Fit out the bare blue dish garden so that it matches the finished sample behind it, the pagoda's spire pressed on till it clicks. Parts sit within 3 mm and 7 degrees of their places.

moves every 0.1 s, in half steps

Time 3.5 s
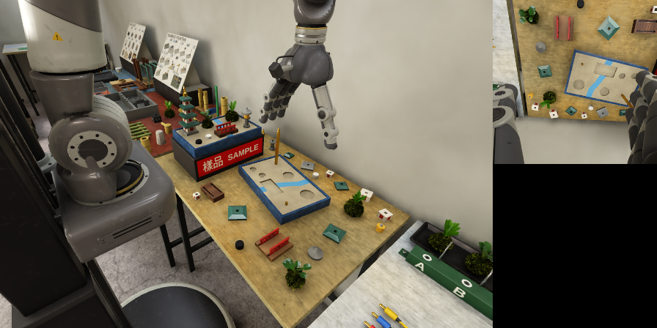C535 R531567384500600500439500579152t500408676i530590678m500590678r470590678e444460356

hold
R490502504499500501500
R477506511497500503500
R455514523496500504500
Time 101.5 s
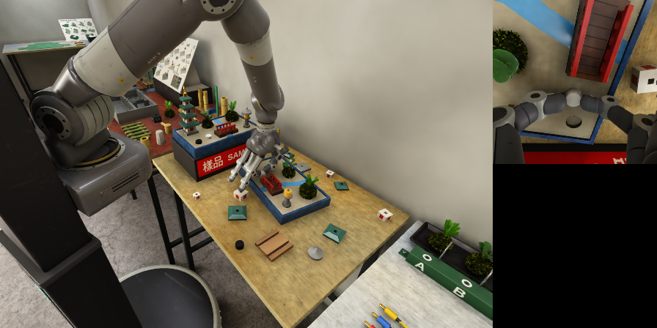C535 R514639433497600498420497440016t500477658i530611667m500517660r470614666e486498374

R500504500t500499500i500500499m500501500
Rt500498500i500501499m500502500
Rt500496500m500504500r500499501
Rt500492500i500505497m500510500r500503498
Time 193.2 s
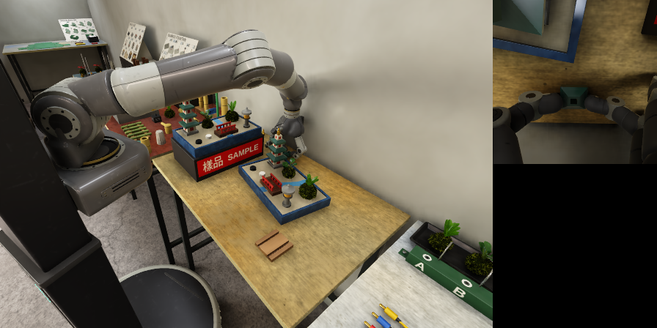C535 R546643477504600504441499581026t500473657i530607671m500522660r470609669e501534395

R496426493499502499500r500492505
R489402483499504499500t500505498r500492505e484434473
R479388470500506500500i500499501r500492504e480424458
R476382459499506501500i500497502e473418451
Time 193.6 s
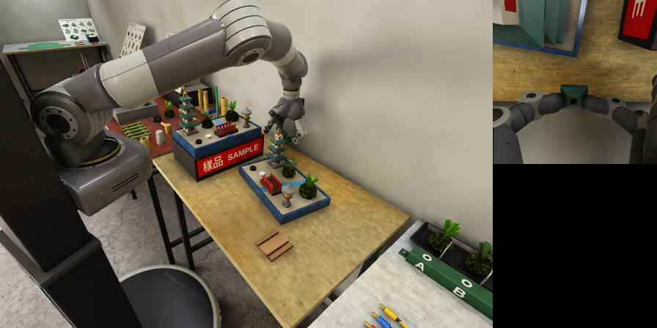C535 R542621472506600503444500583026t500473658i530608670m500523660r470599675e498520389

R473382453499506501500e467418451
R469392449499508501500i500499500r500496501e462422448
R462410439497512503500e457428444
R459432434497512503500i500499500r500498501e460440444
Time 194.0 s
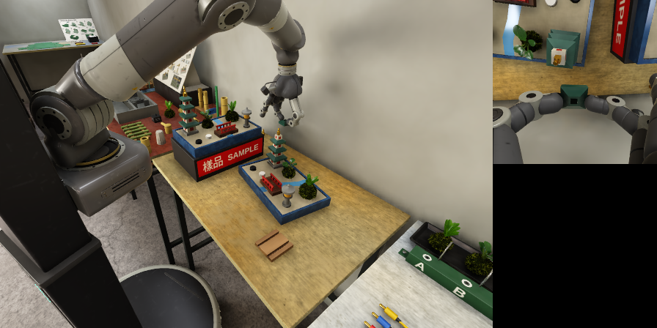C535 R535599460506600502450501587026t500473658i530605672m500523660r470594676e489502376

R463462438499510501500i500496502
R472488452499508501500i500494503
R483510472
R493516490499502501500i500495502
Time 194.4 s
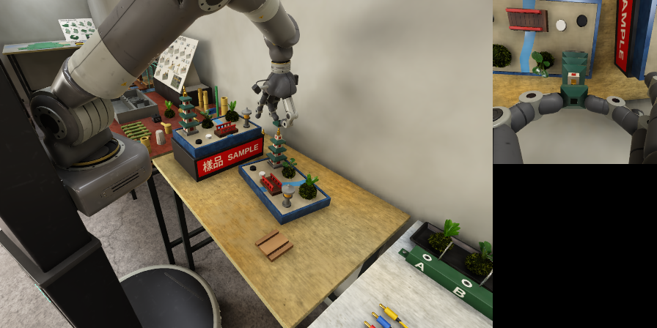C535 R529597452506600502454501589026t500473658i530600674m500523660r470594676e483495368

R497510497
R500502500499500501500i500496502
hold
R500500500
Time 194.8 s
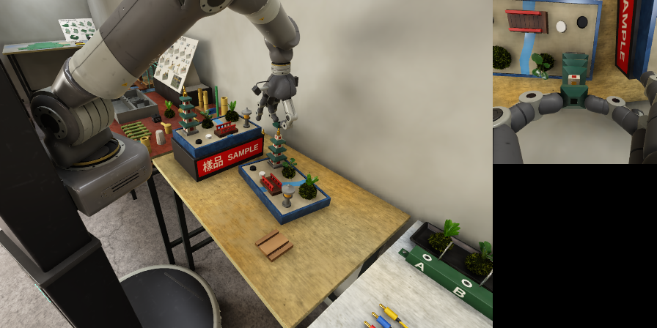C535 R529598452505600501455501589026t500473658i530595676m500523660r470594676e483496368

R499502499501500501500
R500508497506500503500
R501514499507500504500
R501518499506500503500
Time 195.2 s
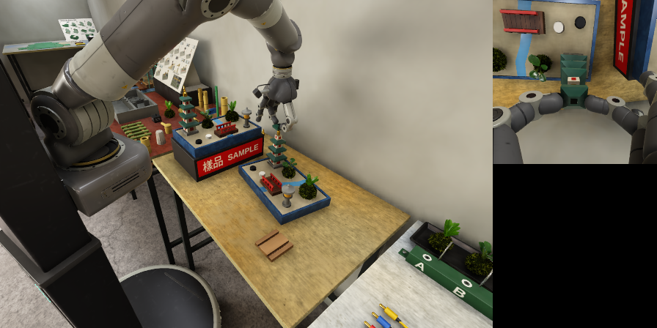C535 R529600451503600505455497589026t500473658i530595677m500523660r470594676e484497366

R500518500504500501500
R500520500
R500522500
R500520500
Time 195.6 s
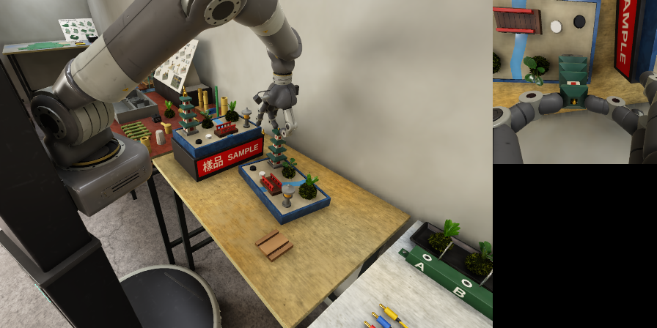C535 R529605451502600506455496589026t500473658i530595677m500523660r470594676e486499365

R500514500t500503499m500495498
R500508500t500501500m500499500e506508497
R500504500t500499500m500501500
Rt500497500m500503500
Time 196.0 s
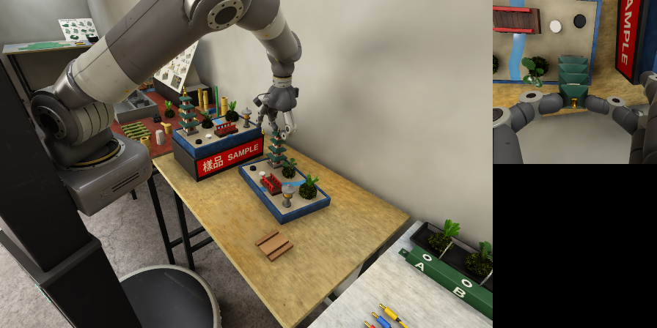C535 R529607451502600506455496589027t500473658i530595677m500523660r470594676e487501365

Rt500495500m500505500
Rt500493500i500507497m500508500r500507497
Rt500496500i500517491r500517491
Ri500521487r500517490
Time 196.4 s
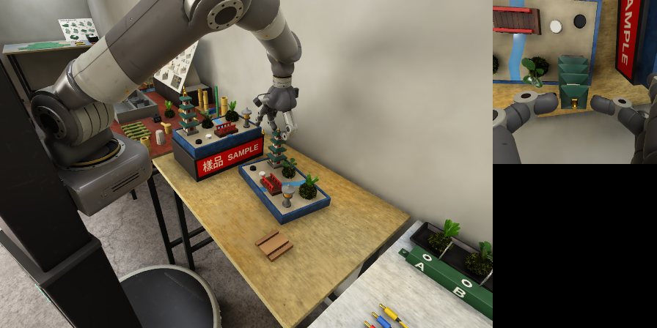C535 R529607451502600506455496589040t500467658i530607671m500531660r470606671e487501365

Ri500518488r500516489
R500492500r500515489
R500476500i500508493
R503462506t500506500i500506495m500495499r500507494
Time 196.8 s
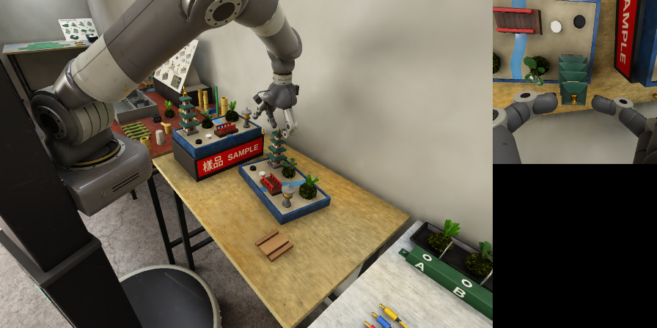C535 R529603451502600506455496589041t500467658i530621660m500531660r470622659e486500365

R510458518
R517472540499496499500m500495500
R528500568500492497500t500503500m500495500e524528555
R531526590500490497500t500502500e536548575
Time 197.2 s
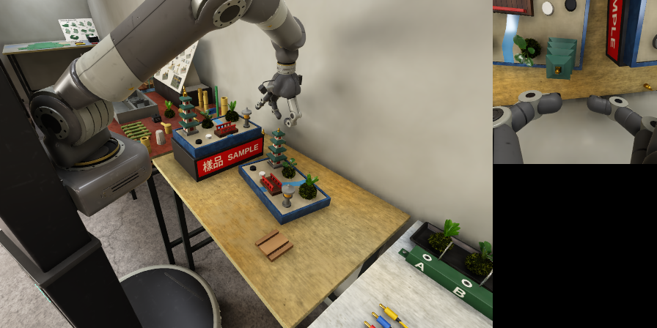C535 R534600463503600506451496587029t500472658i530625657m500525660r470624657e488501372

R524546603500488497500t500503500e533554589
R507552612500486494500t500500499m500498499r500499501e524554595
R486552613501486493500t500501500m500499500r500501500e514550590
R472550610501488493500m500498500r500500501e504546586
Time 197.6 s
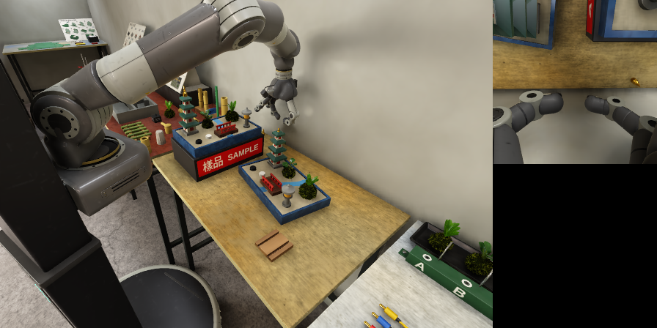C535 R535611487505600506443498582026t500473658i530625657m500523659r470625657e494513393

R462550609503488494500m500500501r500501500
R458550610503486494500t500501500
R455548610504486493500
R458550602504488493500
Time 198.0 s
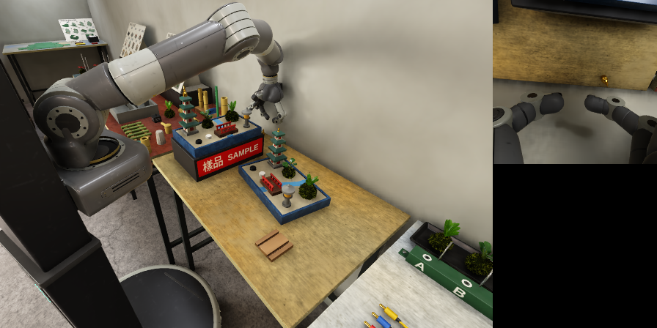C535 R526622511508599508435499576025t500474658i530625657m500522660r470625657e492523413

R463552588503488494500e482550572
R470552569501490496500e485552558
R483548545
R492542523503498497500
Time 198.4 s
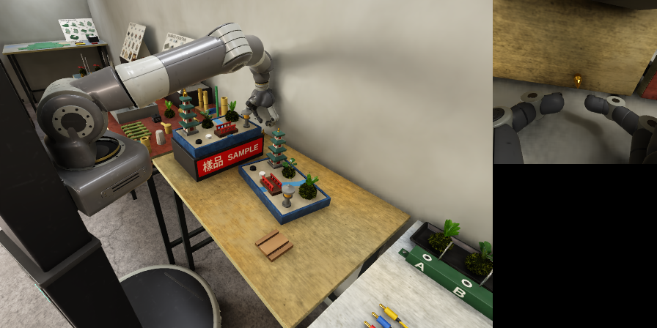C535 R521633524510599508431501572025t500474658i530625657m500522660r470625657e489534427

R497532508
R499522504
R499512501
hold
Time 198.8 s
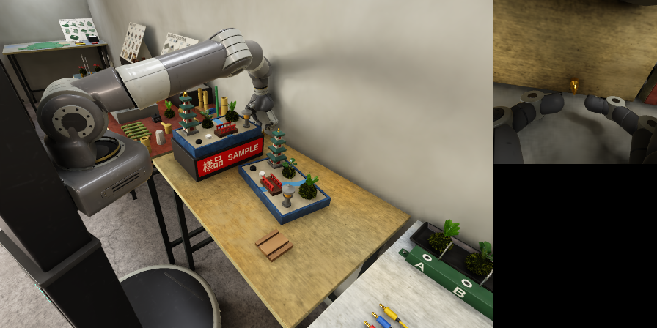C535 R521637525510599509431500572025t500474658i530625657m500522660r470625657e489537428

hold
hold
R499510501
R499522501500498500500
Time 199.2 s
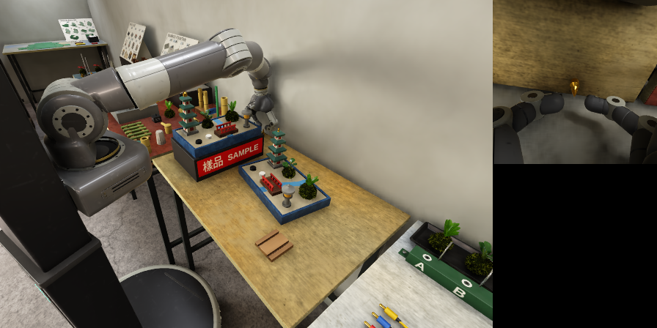C535 R521639525510599509431500572025t500474658i530625657m500522660r470625657e489537428

R500530503
R501530501
R500524500
R500514500t500504500m500496500
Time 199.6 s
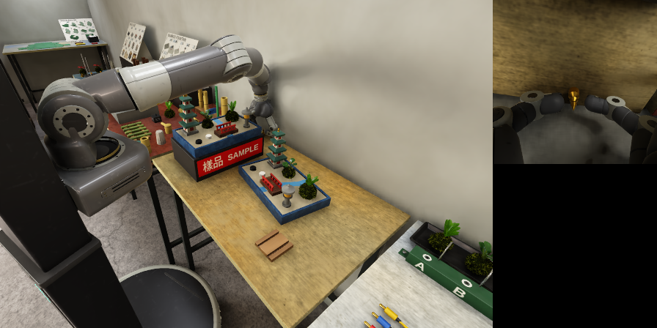C535 R521644525510599509430500572025t500474658i530625657m500522660r470625657e489541430

R500506500t500505500m500495500
Rm500495500
Rt500504500m500495500
R500500500t500503500m500495500
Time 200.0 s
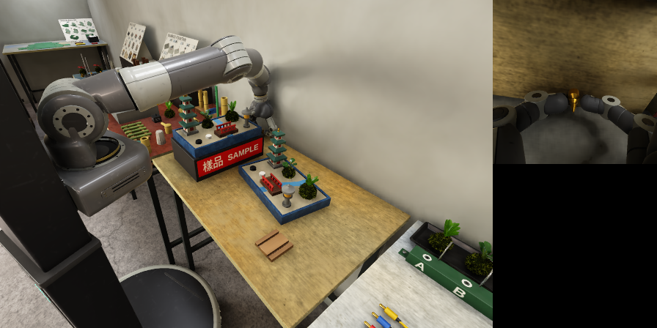C535 R521645525510599510430500571013t500479658i530625657m500516660r470625657e489541430

Rt500504500m500495500
Rt500504500m500495500
Rt500504500m500495500
Rt500503498m500494497r500499501
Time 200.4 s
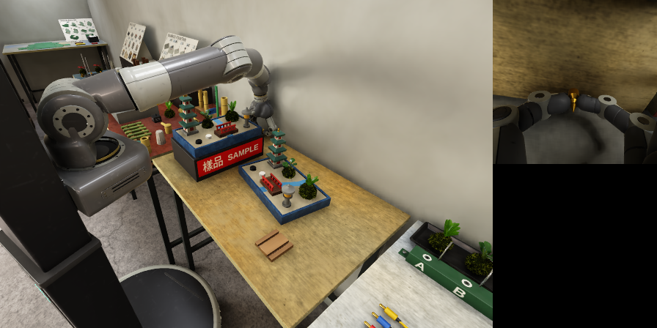C535 R521645525510599510430500571007t500482659i530625657m500513661r470625657e489541430

R500498500t500510493i500496503m500483488r500493506
R500488500t500516488i500493506m500473479
R500474500t500518487i500493506m500470476r500492506
R500464497t500520487i500492506m500468476r500492506
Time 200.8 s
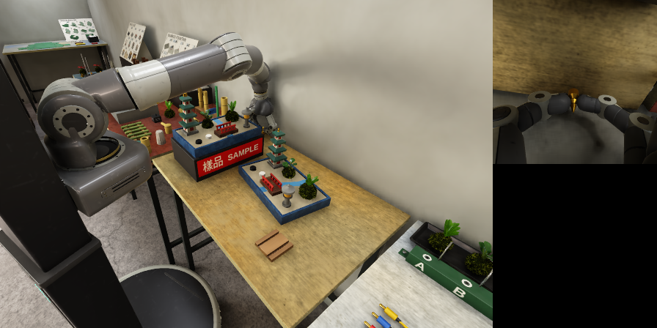C535 R521641525510599510430500571007t500482658i530618663m500513661r470617663e489539429

R501460496i500492506r500492506e504482487
R506456489i500492506r500492505
R510454476i500492505r500492505
R518446450i500493504r500492505
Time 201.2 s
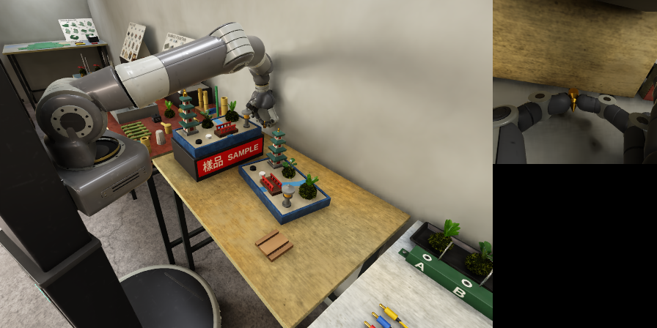C535 R522631521511599510430500571006t500482658i530607670m500512661r470607670e490533425

R528438426500502503500r500492505
R537436409500504503500i500494503r500492504
R541440402499506501500i500494503m500468475r500494503e517446412
R541442400499508501500i500494503r500495502e511450412
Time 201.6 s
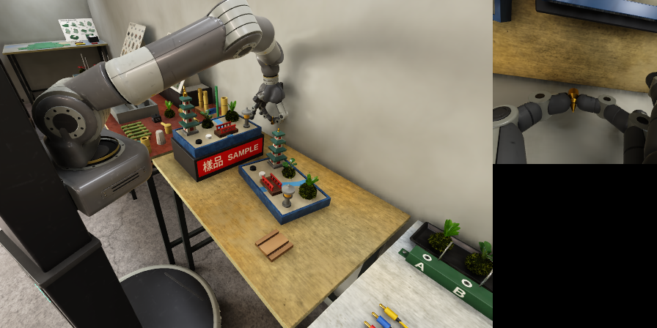C535 R530618501510599510433500574006t500482658i530600674m500512661r470598675e493520407

R542442398499510501500i500495502r500496502e503448412
R537440398499514501500i500495502e496448417
R527440397497518500500e487446419
R514440395497522500500e477442418
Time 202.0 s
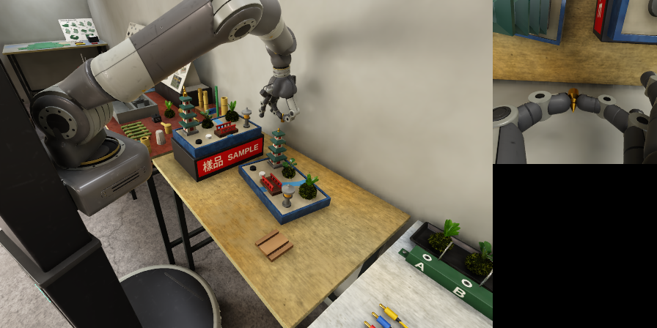C535 R537604478512599508442500581006t500482658i530595676m500512661r470595676e492508388

R500438395499526501500e467438419
R484442400499526501500e459438425
R473454411497524500500e455444435
R472478429497520500500
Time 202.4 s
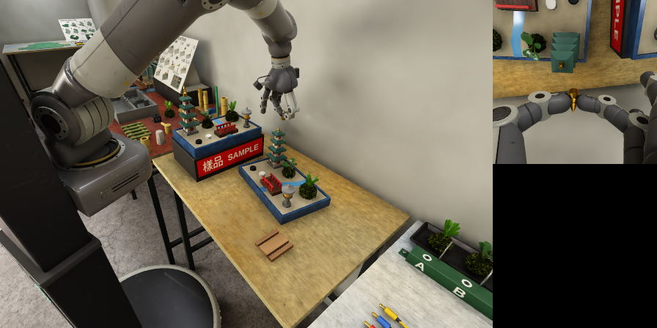C535 R532593457514599506458501591006t500482658i530595676m500512661r470595676e483495371

R474500449497516503500
R484516470
R493522487499504501500
R497516497
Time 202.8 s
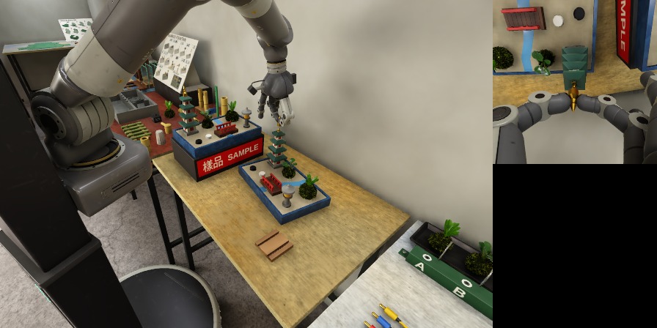C535 R529597451513599504463501593006t500482658i530595676m500512661r470595676e480492366

hold
hold
hold
R500510500500500503500
R500520500500500506500
